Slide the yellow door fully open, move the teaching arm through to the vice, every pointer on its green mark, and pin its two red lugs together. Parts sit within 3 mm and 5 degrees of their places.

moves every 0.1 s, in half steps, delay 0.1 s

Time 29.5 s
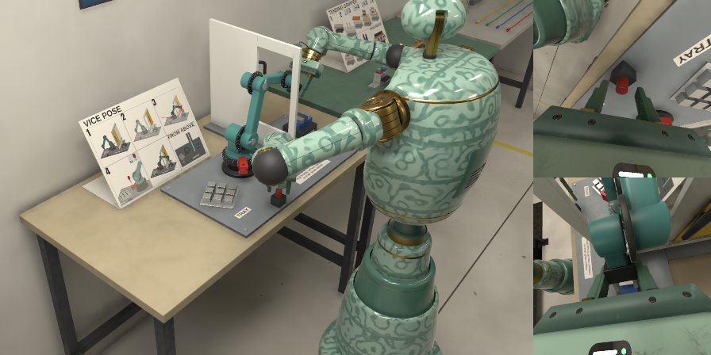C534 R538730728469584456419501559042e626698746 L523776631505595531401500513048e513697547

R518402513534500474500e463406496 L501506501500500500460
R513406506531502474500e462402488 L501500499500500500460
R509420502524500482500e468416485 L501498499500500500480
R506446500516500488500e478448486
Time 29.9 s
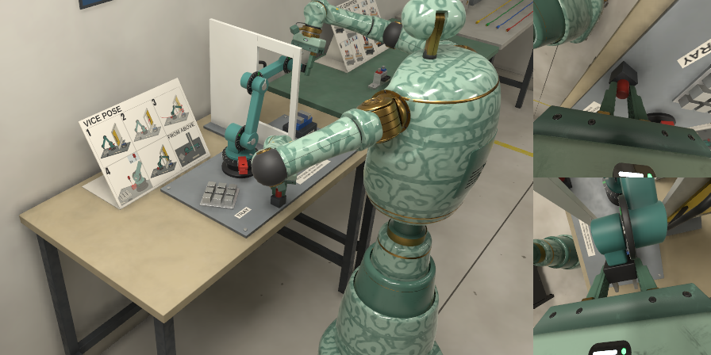C534 R541713731485596479420501560042e620679744 L523777631505595531401500514019e513697548

R510486509503500497500e504488501
R518524522490500505500e528522517 L501496499
R529558534482500511500 L500484500
R532576539477500514500 L500472500
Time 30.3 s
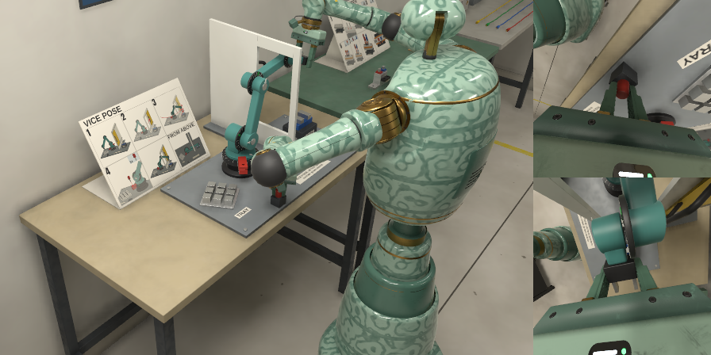C534 R542714733483596477420500560042e624682747 L523777631505595531401501513019e513697548

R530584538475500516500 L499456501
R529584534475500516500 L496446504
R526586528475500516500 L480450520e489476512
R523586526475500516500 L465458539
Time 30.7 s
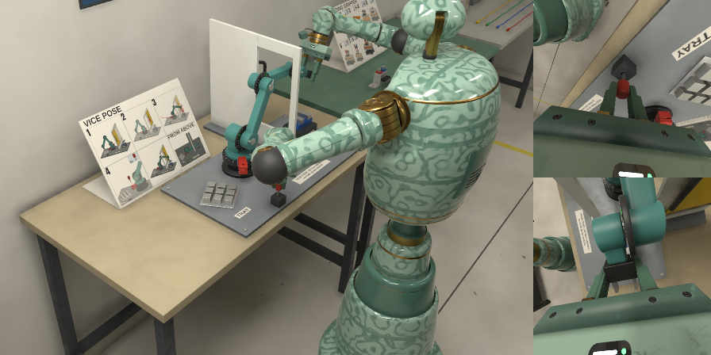C534 R547731739471588462420500560042e635698749 L522768632505595531401500513019e513693547

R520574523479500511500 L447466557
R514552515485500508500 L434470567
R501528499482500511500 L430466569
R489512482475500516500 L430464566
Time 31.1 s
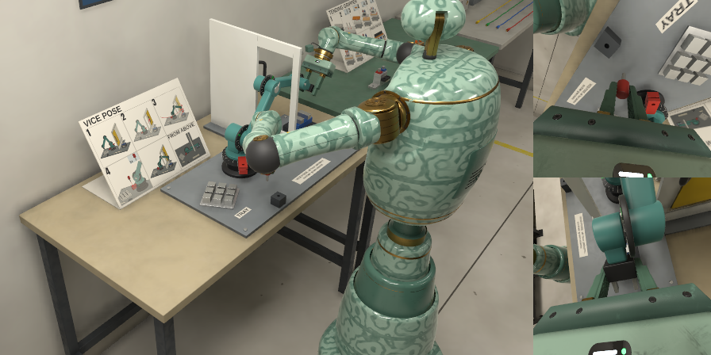C534 R548744741463579451420500560042e639707748 L509761644505595530401501514019e508691559

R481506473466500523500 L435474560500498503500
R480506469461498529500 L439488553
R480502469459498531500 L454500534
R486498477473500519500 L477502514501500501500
